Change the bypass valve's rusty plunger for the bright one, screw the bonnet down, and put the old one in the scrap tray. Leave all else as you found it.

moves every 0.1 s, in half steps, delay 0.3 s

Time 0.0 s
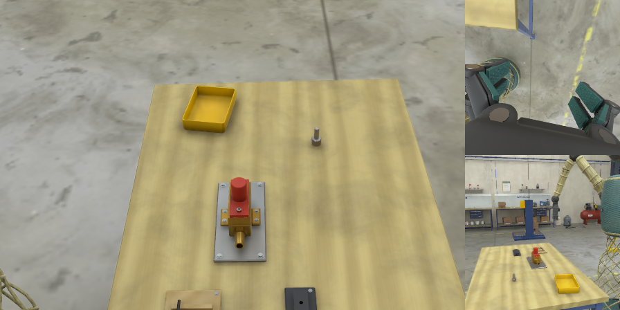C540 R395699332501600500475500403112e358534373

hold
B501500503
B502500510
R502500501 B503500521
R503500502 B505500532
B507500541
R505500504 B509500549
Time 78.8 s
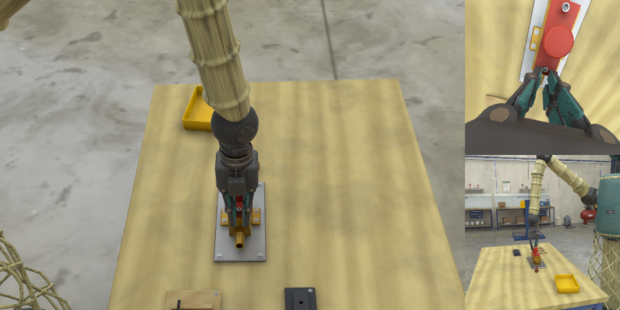C540 R492733477500600501600500495014e465559465

R481500485
R490500464
R500500462
R510500480
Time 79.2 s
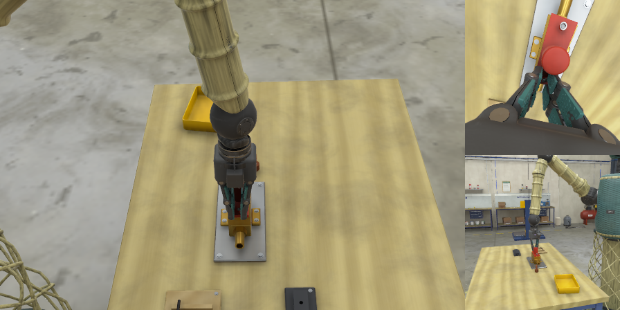C540 R491733482500600500600500496013e464559470

R515498507
R511500524500496500500
R508500519500470497500
R505500507501444498500
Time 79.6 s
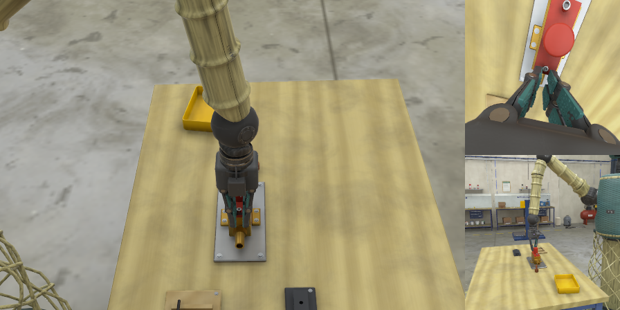C540 R492733477500600500600501495013e465559465

R506500502501432498500
R506498502501434498487
R505498504500458500500
hold
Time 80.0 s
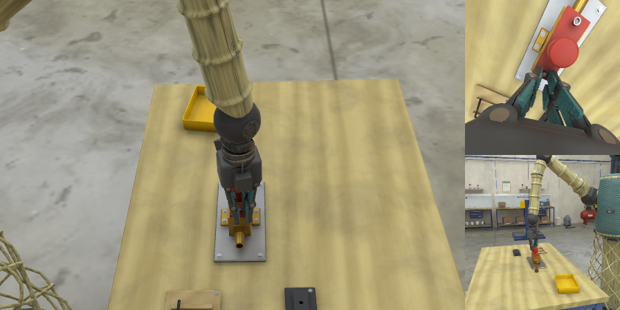C540 R493733479499600500597501524013e465560464

hold
hold
hold
R496498502501532498500
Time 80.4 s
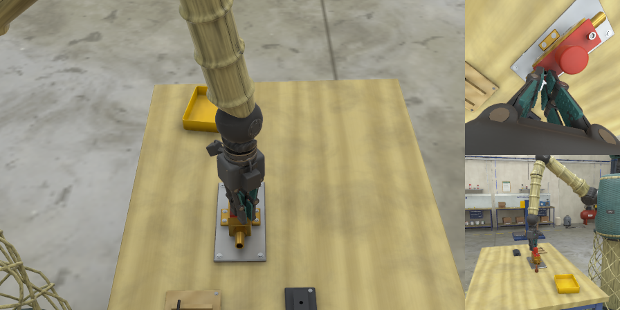C540 R493733480499600500587501549008e466561460

R493498499501564498500
R490498500500574500500
R499500502500496500500
R503500502500466500500
hold
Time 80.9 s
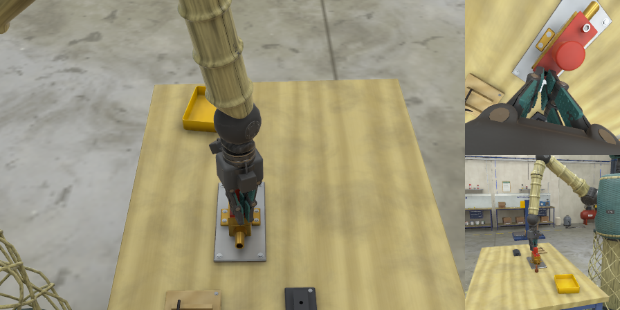C540 R493733479500600500596500528008e465560463

hold
hold
R494500501500542500500
R490500503500578500510
